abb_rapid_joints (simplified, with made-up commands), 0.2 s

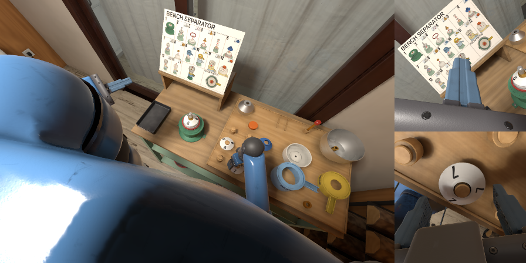R joints -29 -5 113 0 -109 -16, 358 -63 88, 0 0 -100, 70 -71 0, 86. L joints 82 5 142 93 -107 103, 323 410 453, 92 -33 -21, -39 -63 -67, 0. Torso joints 687. Base. Camera 85 27 852, 40 20 -90, 45 -89 0
T_ROB_R: MoveAbsJ [-28.7,-5.0,113.3,0.1,-108.5,-15.6], v10, fine, tool0;
T_ROB_R: g_MoveTo 86.2;
T_ROB_L: MoveAbsJ [82.0,5.2,142.3,93.3,-106.8,103.0], v10, fine, tool0;
T_ROB_L: g_MoveTo 0.0;
Set_torso [687.3];
Set_base [0.0,0.0,0.0];

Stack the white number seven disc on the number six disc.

T_ROB_R: MoveAbsJ [-28.5,-5.6,112.2,-0.1,-106.9,-16.0], v60, fine, tool0;
T_ROB_R: g_MoveTo 86.0;
T_ROB_L: MoveAbsJ [81.9,5.2,142.2,93.3,-106.8,103.0], v10, fine, tool0;
T_ROB_L: g_MoveTo 0.2;
Set_base [0.0,0.1,0.0];
